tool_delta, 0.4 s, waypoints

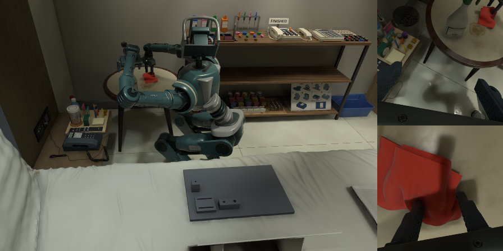R -285 1003 2118, -1 100 1, -77 -1 63, 50. L -320 696 1510, -25 76 59, 92 0 39, 110. Base. Camera 1547, 2 59 81, 100 -4 0

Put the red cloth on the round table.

R499500414 L500500500 B500500500
